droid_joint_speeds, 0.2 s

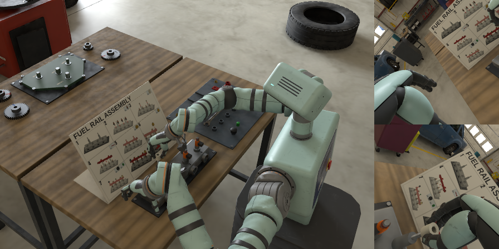R joints 91 9 -57 85 81 -113 101, 482 154 165, 2 -2 -100, 94 34 1, 12, tips 13 26 104, 20 51 105, 5 50 105. L joints -19 89 60 122 125 -104 60, 359 425 273, 0 0 -100, -100 0 0, 81, tips 13 10 103, 18 -89 104, 3 -89 105. Torso joints 238. Base. Camera -67 970 1170, 35 -67 -66, -87 -49 3

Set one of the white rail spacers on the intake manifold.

[-0.09, -0.02, -0.06, 0.01, -0.12, 0.08, -0.01, 1.00, 0.000, 0.000, 0.000, 0.000, 0.000, 0.000, 0.000, 0.000, 0.000, 0.00, 0.00, 0.00, 0.00, 0.00, 0.00, 0.00, 0.00, 0.000, 0.000, 0.000, 0.000, 0.000, 0.000, 0.000, 0.000, 0.000, 0.000, 0.000, 0.000, 0.00]
